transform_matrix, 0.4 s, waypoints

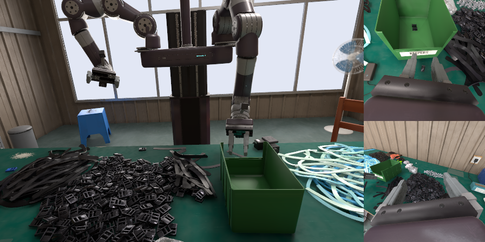R 317 -320 316, 92 37 -15, 40 -88 28, 94. L 454 183 72, 79 -18 -59, -25 -97 -3, 39. Camera 1081 49 405, -94 -8 -33, -7 100 -6
right matrix: 0.032 0.397 0.917 0.317 0.313 -0.875 0.369 -0.320 0.949 0.275 -0.152 0.316; gripper: 0.094
left matrix: 0.568 -0.247 0.785 0.454 -0.169 -0.969 -0.182 0.183 0.806 -0.030 -0.592 0.072; gripper: 0.039

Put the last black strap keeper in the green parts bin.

right matrix: 0.032 0.397 0.917 0.317 0.312 -0.876 0.368 -0.321 0.949 0.275 -0.152 0.315
left matrix: 0.560 -0.275 0.782 0.442 -0.161 -0.962 -0.223 0.182 0.813 -0.001 -0.583 0.056
